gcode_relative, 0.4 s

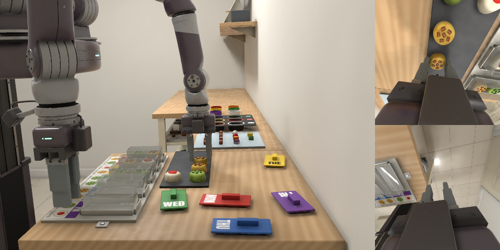R 225 -369 109, 0 0 -100, 0 -100 0, 28. L 416 129 35, 1 0 -100, -100 0 -1, 41. Base. Camera 487 -948 330, -9 98 -18, 100 9 -4

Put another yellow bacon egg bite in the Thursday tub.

T2 G91 G1 X-0.3 Y0.2 Z-0.7 A-0.1 B0.2 C0.0 S35.9
